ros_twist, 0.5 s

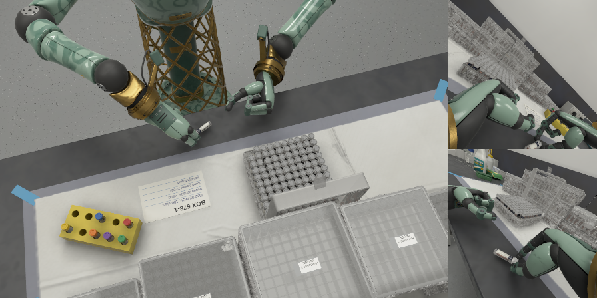R 513 -49 17, -10 37 -92, 91 41 6, 3, tips 13 27 105, 14 47 105, 5 37 57. L 510 36 57, 26 -97 0, -97 -26 0, 0, tips 13 -26 103, 19 -38 45, 5 -36 42. Camera 891 -72 705, -43 10 -90, 26 96 -2

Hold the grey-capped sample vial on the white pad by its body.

right_twist: {linear: {x: -0.001, y: 0.001, z: 0.007}, angular: {x: 0.29, y: 0.16, z: -0.03}}
right_gripper: {position: 0.000}
right_thumb: {thumb_x: -0.001, thumb_y: -0.002, thumb_z: 0.001}
right_index: {index_x: -0.002, index_y: 0.003, index_z: 0.001}
right_middle: {middle_x: 0.000, middle_y: 0.000, middle_z: 0.000}
left_twist: {linear: {x: 0.000, y: 0.000, z: 0.000}, angular: {x: 0.00, y: 0.00, z: 0.00}}
left_gripper: {position: 0.001}
left_thumb: {thumb_x: 0.000, thumb_y: 0.000, thumb_z: 0.000}
left_index: {index_x: 0.000, index_y: 0.000, index_z: 0.000}
left_middle: {middle_x: 0.000, middle_y: 0.000, middle_z: 0.000}
